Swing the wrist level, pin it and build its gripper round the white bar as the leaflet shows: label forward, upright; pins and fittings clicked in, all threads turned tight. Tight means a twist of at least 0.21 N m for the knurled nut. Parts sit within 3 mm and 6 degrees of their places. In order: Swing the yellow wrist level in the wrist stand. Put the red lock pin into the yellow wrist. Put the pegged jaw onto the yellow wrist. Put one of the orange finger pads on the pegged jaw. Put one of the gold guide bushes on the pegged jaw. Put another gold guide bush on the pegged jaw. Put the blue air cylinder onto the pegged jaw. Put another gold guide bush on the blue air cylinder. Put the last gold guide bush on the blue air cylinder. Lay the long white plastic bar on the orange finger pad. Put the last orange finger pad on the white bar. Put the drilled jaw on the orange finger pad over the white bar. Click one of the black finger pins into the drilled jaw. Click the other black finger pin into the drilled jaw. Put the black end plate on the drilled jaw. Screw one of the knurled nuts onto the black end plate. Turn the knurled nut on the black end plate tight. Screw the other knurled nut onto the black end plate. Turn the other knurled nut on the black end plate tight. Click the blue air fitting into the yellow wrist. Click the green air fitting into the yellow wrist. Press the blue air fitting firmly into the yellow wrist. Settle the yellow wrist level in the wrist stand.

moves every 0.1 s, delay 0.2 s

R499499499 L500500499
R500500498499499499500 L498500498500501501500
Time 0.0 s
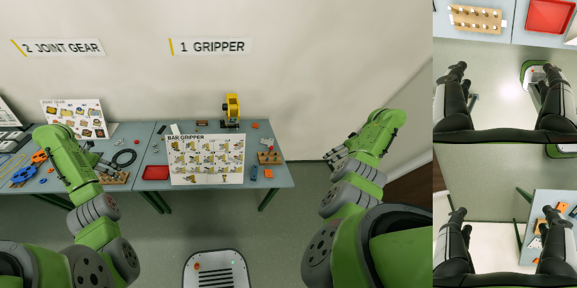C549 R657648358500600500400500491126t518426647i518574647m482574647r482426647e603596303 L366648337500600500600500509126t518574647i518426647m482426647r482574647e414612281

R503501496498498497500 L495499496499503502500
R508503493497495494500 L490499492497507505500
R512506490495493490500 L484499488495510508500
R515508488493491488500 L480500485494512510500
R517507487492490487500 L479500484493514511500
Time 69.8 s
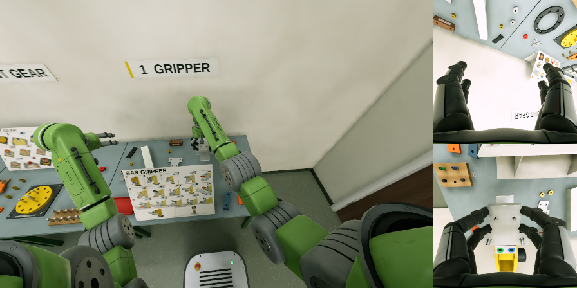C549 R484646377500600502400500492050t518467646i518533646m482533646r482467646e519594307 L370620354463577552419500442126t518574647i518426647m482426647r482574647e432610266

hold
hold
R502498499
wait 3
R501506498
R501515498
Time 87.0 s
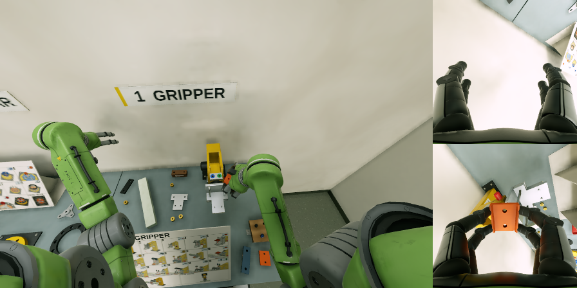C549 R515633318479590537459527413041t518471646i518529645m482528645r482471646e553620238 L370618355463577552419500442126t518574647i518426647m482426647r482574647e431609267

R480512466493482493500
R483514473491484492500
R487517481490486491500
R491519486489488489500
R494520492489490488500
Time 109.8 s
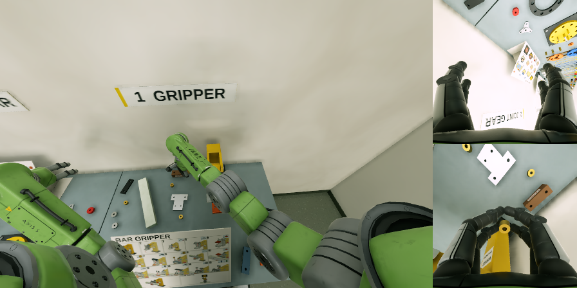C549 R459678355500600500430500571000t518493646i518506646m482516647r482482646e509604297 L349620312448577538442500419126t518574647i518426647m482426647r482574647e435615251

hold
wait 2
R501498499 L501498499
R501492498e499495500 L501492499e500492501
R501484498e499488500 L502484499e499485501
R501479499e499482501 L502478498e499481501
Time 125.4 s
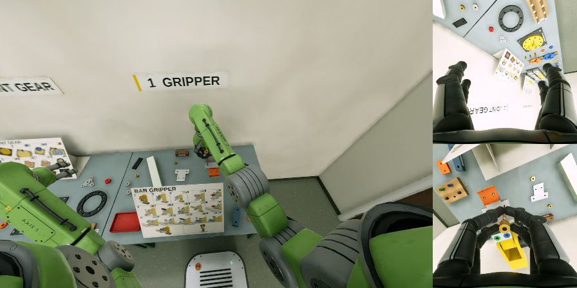C549 R486647364500600500404500527000t518493646i518506646m482516647r482482646e523596297 L349620312448577537442500418126t518574647i518426647m482426647r482574647e434614251

R501508499e499509501 Le499499501
R502509499
R502509499
R501508499
R501506499
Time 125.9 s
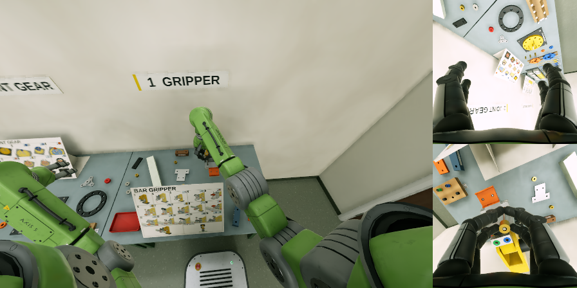C549 R486651364500600500404500527000t518493646i518506646m482516647r482482646e523599297 L349619312448577537442500418126t518574647i518426647m482426647r482574647e434613251

R501503499
hold
hold
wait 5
R501504499
R501510499
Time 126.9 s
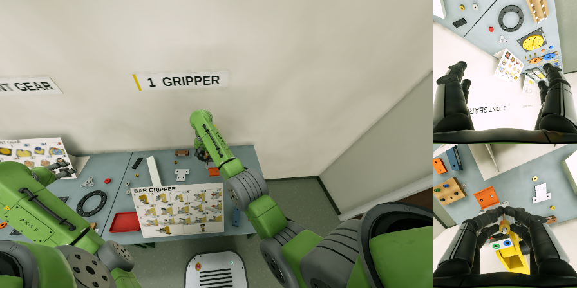C549 R486654364500600500404500527000t518493646i518506646m482516647r482482646e523600297 L349619312448577537442500418126t518574647i518426647m482426647r482574647e434613251

R501518498
R501523499
R502526499
R502525499
R501521498
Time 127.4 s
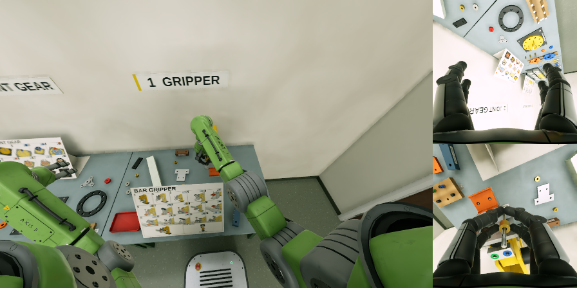C549 R486662364500600499404501527000t518493646i518506646m482516647r482482646e523604297 L349619312448577537442500418126t518574647i518426647m482426647r482574647e434613251

R501515499
R501509499
R501505499
R501502499
hold
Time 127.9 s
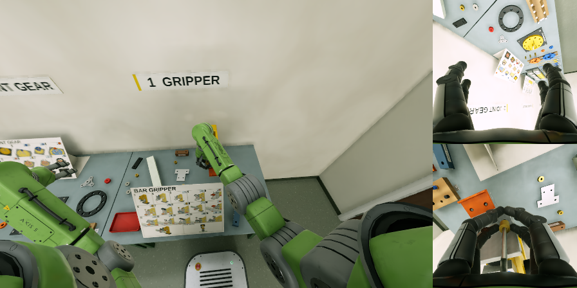C549 R486672364500600500404500527000t518493646i518506646m482516647r482482646e523608296 L349619312448577537442500418126t518574647i518426647m482426647r482574647e434613251

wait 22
Rt500501499i500498499r500504498
Rt500495500i500504500m500500499r500501499
Rt500487501i500514501m500505500r500496500
Rt500485501i500517501m500508500r500494500
hold
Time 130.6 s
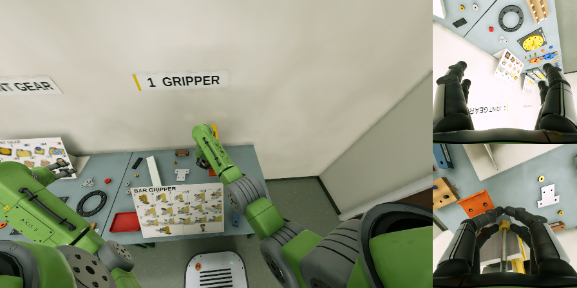C549 R486672364500600500404500527002t518490646i518508646m482517646r482482646e523609296 L349619312448577537442500418126t518574647i518426647m482426647r482574647e434613251

Rt500495500i500507500
hold
hold
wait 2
R501492499 L505503504501499498500t500496500i500505500m500505500r500495500
R501483499 L509508510501497496500t500490500i500510500m500510500r500490500
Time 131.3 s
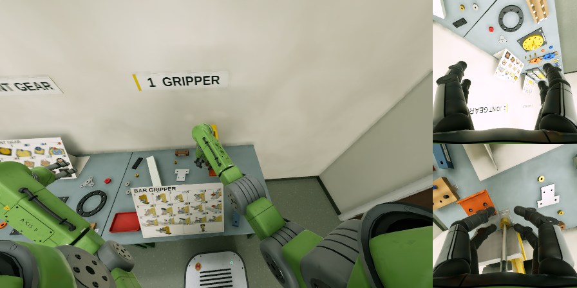C549 R486672364500600500404500527032t518476647i518524647m482524647r482476646e523609296 L349619312448577537442500418126t518574647i518426647m482426647r482574647e434613251

R501471499 L514514520502495493500t500488500i500512500m500512500r500488500
R501462498 L519520528503493490500t500490500i500511500m500511500r500489500
R502453499 L523525534504492487500t500493500i500511500m500511500r500489500
R505451499 L525527536504491487500t500495500i500511500m500511500r500489500
R517457497 L526528535504491487500t500495500i500511500m500511500r500489500
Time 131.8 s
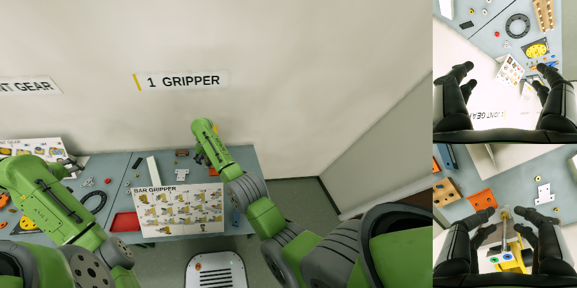C549 R486661364500600500404500527032t518476647i518524647m482524647r482476646e523604296 L354626320453581536449508415106t518561647i518439647m482439647r482561647e434613254

R532467494 L527528534504491487500t500494500i500511500m500511500r500489500
R546481492 L529529532503491487500t500492500i500511500m500511500r500489500
R553493491 L531529530502490488500t500491500i500511500m500511500r500489500
R556499491 L532530528502490489500t500491500i500512500m500512500r500488500
R555500491 L533530527501490489500t500491500i500512500m500512500r500488500
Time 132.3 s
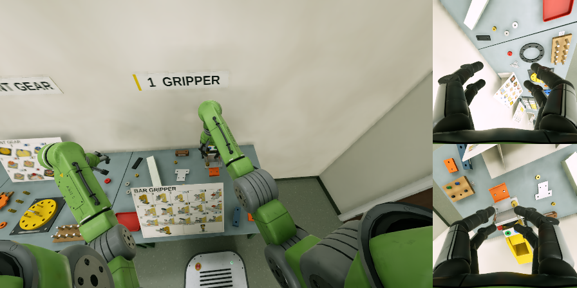C549 R498642362500600501404500527032t518476647i518524647m482524647r482476646e529596293 L368642339468588534468523408079t518551647i518456647m482456647r482544647e434612261

R555500491 L534531525500490489500t500492500i500511500m500511500r500489500
R555500491 L535531522500490490500t500489500i500506500m500506500r500494500
R555500492 L536532519500490490500t500488500i500504500m500504500r500496500
R555500491e510500496 L537532517499490491500t500498499i500504499m500504499r500496499e504510514
R555500491 L538532516498489491500t500495498i500511497m500511497r500489497e505510515
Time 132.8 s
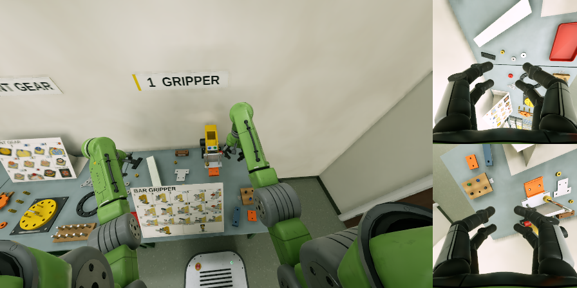C549 R526642358500600500404499527032t518476647i518524647m482524647r482476646e541598284 L385659354480594529492528404048t518536647i518472647m482472647r482528647e435613268

R554500491 L538533514497489492500t500498500i500501500m500501500r500499500
R554500491 L539534511497489493500t500492499i500507498m500507498r500493498
R554500491 L539534508497489493500t500500501i500495501m500495501r500505501
R554500490 L539533506497489494500t500499501i500495501m500495501r500505501
R554500490 L539533504496489494500
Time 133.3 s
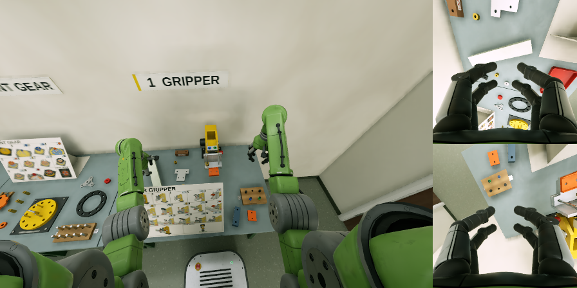C549 R554642354499600500404499527032t518476647i518524647m482524647r482476646e550601280 L405677362489597521515523404032t518527646i518479646m482479646r482521646e438616276

R553499491 L540534501495489495500t500499500
R553499492 L540535499495489496500
R553500491 L540535498496489496500
R553499491 L539534497495489496500
R552499491 L539533496495489496500
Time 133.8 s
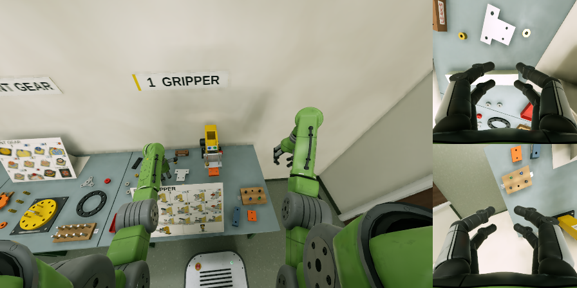C549 R583642350499600500404499527032t518476647i518524647m482524647r482476646e559602280 L426696364495599511537512408036t518526647i518474647m482474647r482526647e443618282

R552499490 L536531497495490497500
R552501487 L528526497496492498500
R550503484e521499502 L519518498498495498500e504498510
R543508476 L510513497
R534513467 L504508498500499499500
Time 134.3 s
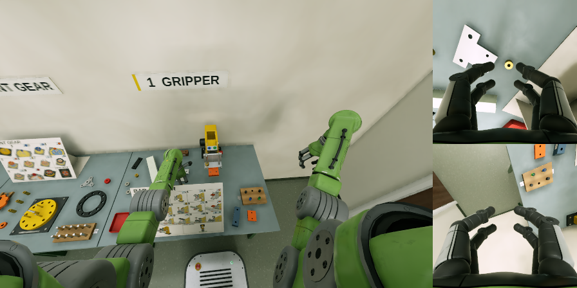C549 R611642345499600500404499527032t518476647i518524647m482524647r482476646e571602283 L445713362498600500554501416036t518526647i518474647m482474647r482526647e448618291

R514519459e503509491 L500504498e500504502
R496522456
R480524457
R471523460
R468521464
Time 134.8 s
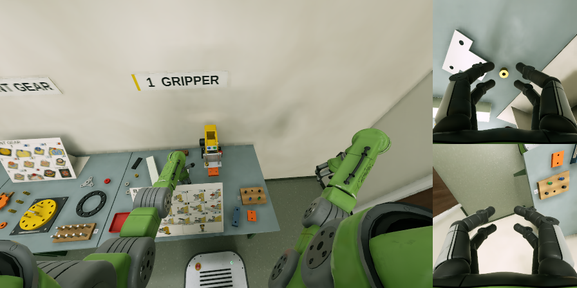C549 R624651327499600500404500527032t518476647i518524647m482524647r482476646e572606273 L448717362500600499556500417036t518526647i518474647m482474647r482526647e448619293

R469519469
R477515477
R485510485
R493505493
hold
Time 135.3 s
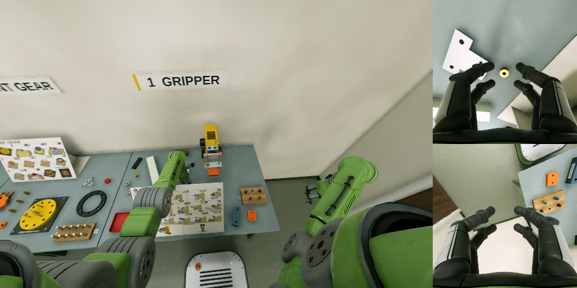C549 R610661311501600500404501527032t518476647i518524647m482524647r482476646e557615257 L448717362500600500556500417036t518526647i518474647m482474647r482526647e449619294

R499500499
hold
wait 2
L499499499
R499499499 L498500499
hold
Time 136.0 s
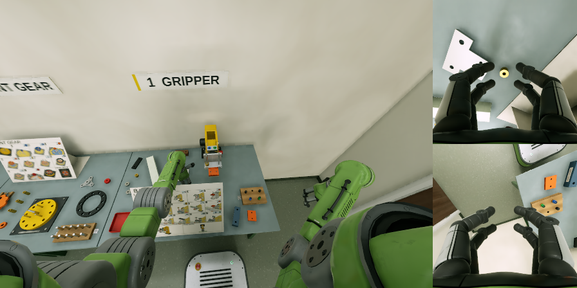C549 R608663309500600500404500527032t518476647i518524647m482524647r482476646e555615255 L448717362500600500556500417036t518526647i518474647m482474647r482526647e449619293

hold
hold
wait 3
L500503499e500496504
L500509499
L500514499
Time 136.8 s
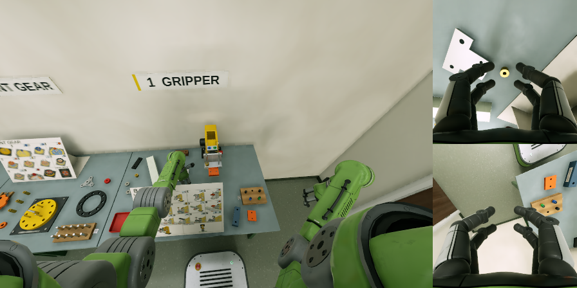C549 R608663309500600500404500527032t518476647i518524647m482524647r482476646e555615255 L448718362500600500556500417036t518526647i518474647m482474647r482526647e449619294

L500517500t500497500i500503500m500503500r500497500
L500517500t500495500i500505500m500505500r500495500
L499514499t500495500i500505500m500505500r500495500
L499509498t500495500i500505500m500505500r500495500
L500504498t500495500i500505500m500505500r500495500
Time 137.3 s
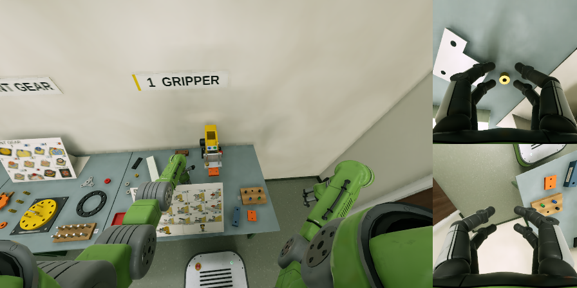C549 R608663309500600500404500527032t518476647i518524647m482524647r482476646e555615255 L448725362500600499556499417031t518523647i518477647m482477647r482523647e449619299

L500501499t500495500i500505500m500505500r500495500
Lt500495500i500505500m500505500r500495500
Lt500495500i500505500m500500499r500499500
Lt500495500i500505500m500499500
Lt500495500i500505500
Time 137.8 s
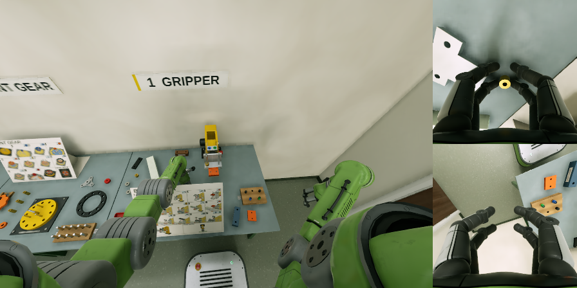C549 R608663309500600500404500527032t518476647i518524647m482524647r482476646e555615255 L448728362500600500556500417015t518515647i518484647m482483647r482518647e449619301

Lt500495500i500505500
Lt500495500i500505500
Lt500495500i500505500
Lt500499499i500502499m500503499r500497499
Lt500495497i500509496m500511497r500490497
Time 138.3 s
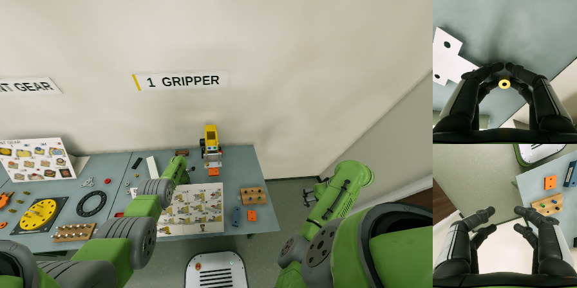C549 R608663309500600500404500527032t518476647i518524647m482524647r482476646e555615255 L448728362500600500556500417000t518507647i518491647m482481647r482518647e449619301

Li500509495m500511496r500489496
Li500507497m500509497r500491497
L500497499t500498499i500503498m500505498r500495498
L500493498e500504492
L500488498t500499499e500506488
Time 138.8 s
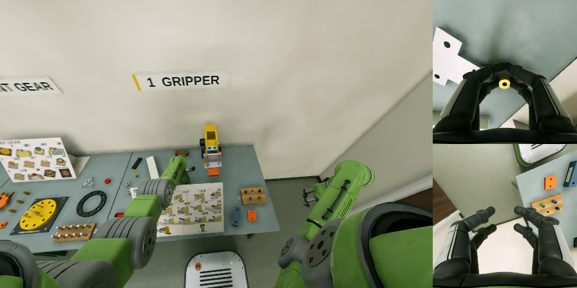C549 R608663309500600500404500527032t518476647i518524647m482524647r482476646e555615255 L448728362500600500556500417000t518506646i518494646m482483646r482516646e449619301

L499485498i500503499e500505488
L499485499
L500486499t500498500
L500489499
L500493499t500497499
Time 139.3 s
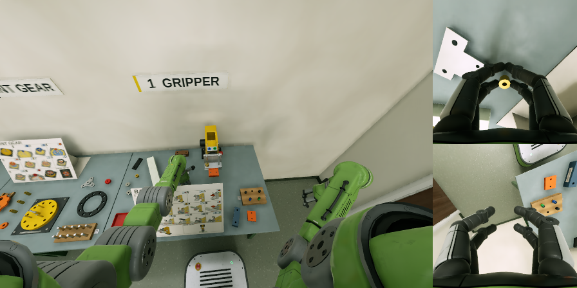C549 R608664309500600500404500527032t518476647i518524647m482524647r482476646e555616255 L448724362500600500556500417000t518506646i518493646m482483646r482516646e449623295

L500496499
Lt500498499
L499499499
hold
hold
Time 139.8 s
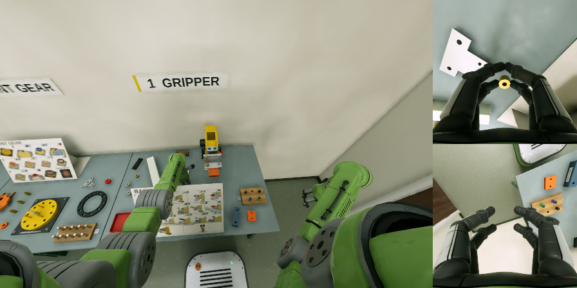C549 R608664309500600500404500527032t518476647i518524647m482524647r482476646e555616255 L448721362500600500556500417000t518506646i518493646m482483646r482516646e449623293

hold
L501493499500502500500
L503485499500506500500
L506474500501511500500
L508466499500515500500
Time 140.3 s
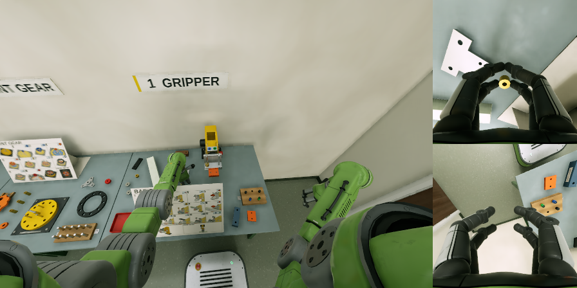C549 R608664309500600500404500527032t518476647i518524647m482524647r482476646e555616255 L448719362500600500554500416000t518506646i518493646m482483646r482516646e449623293

L510459500500518500500
L511457500499519500500
L511456500499519500500
L511456500499519500500
L511455500499519500500
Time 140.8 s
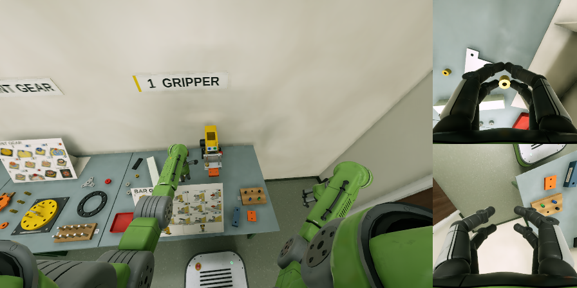C549 R608664309500600500404500527032t518476647i518524647m482524647r482476646e555616255 L453700363500600501527501404000t518506646i518493646m482483646r482516646e451621287

L510455500499520500500
L510456500499520500500
L510456500499519499500
L511456500499519499500
L511456501499519500500
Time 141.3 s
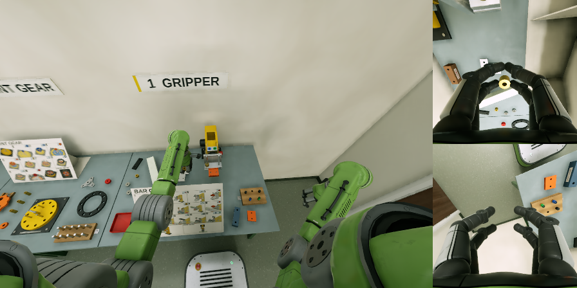C549 R608664309500600500404500527032t518476647i518524647m482524647r482476646e555616255 L459677363500600501492501400000t518506646i518493646m482483646r482516646e453615285

L512458501499520500500
L514460500499520500500
L518465500499519500500
L522469501499519500500
L527476501499519500500
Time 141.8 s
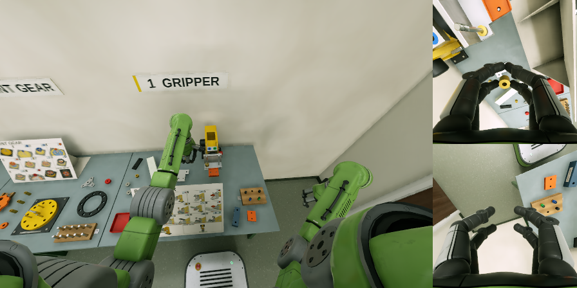C549 R608664309500600500404500527032t518476647i518524647m482524647r482476646e555616255 L466655363500600500458500409000t518506646i518493646m482483646r482516646e456606287

L531481501500519500500
L535487501500519500500
L538491502500520499500e518496510
L541495502500520499500
L542498502500519500500
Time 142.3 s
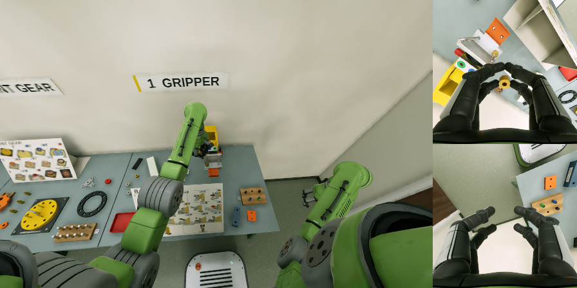C549 R608664309500600500404500527032t518476647i518524647m482524647r482476646e555616255 L482645365499600500429499430000t518506646i518493646m482483646r482516646e462599291

R499499499 L541498501500517500500
L536500500500515499500
L525501500501511499500
L513503500501507499500
L504504499
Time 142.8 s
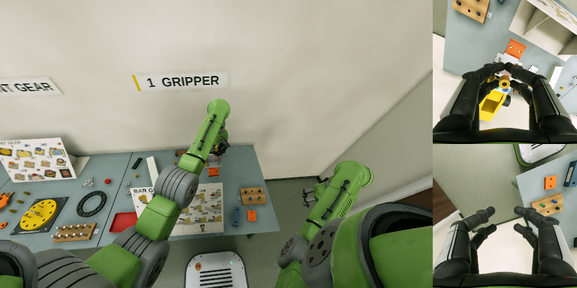C549 R608663309500600500404500527032t518476647i518524647m482524647r482476646e554615255 L503644366499600499410499456000t518506646i518493646m482483646r482516646e473595296

L500504499
L499503499
hold
hold
hold
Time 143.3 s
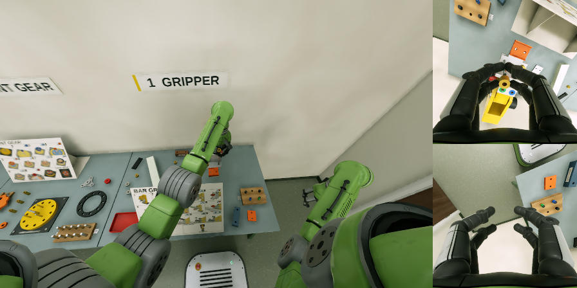C549 R608663309500600500404500527032t518476647i518524647m482524647r482476646e554615255 L505646366500600499409500459000t518506646i518493646m482483646r482516646e475596297

hold
hold
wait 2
L499501498
L499504497500499500500
L499506497
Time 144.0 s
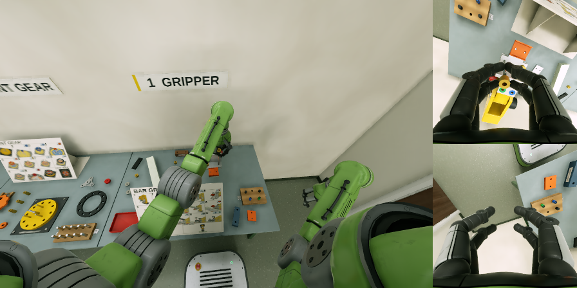C549 R608663309500600500404500527032t518476647i518524647m482524647r482476646e554615255 L505646366500600500409500459000t518506646i518493646m482483646r482516646e475596297

L499506498
L499507499
L499508499
L499508498
L499508498
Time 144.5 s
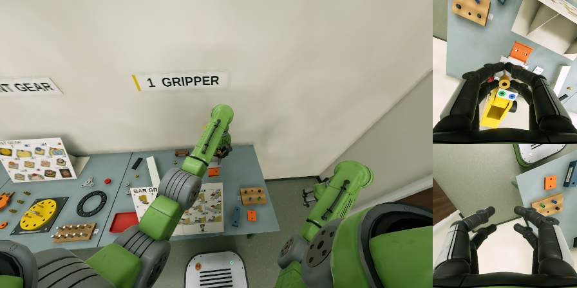C549 R608663309500600500404500527032t518476647i518524647m482524647r482476646e554615255 L505650366500600499409500458000t518506646i518493646m482483646r482516646e474598296

L499507499
L499506499
hold
hold
hold
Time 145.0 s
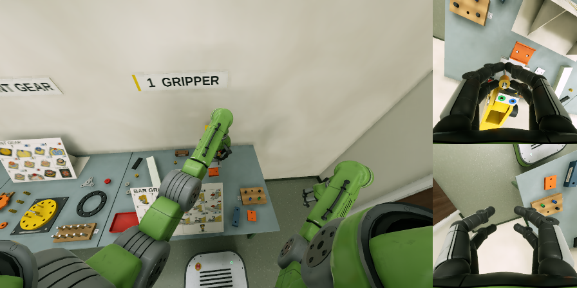C549 R608663309500600500404500527032t518476647i518524647m482524647r482476646e554615255 L505654366500600499409500458000t518506646i518493646m482483646r482516646e474600296

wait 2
L499504498
L499511498
L498518499
L499523499
L499526499
L499526498
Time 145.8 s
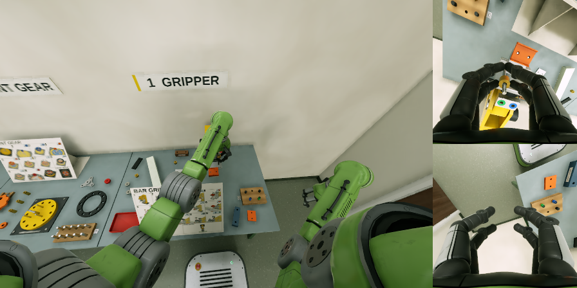C549 R608663309500600500404500527032t518476647i518524647m482524647r482476646e554615255 L505658366500600499409500458000t518506646i518493646m482483646r482516646e474603296

L498521498
L499515499
L499509499
L499505498
hold
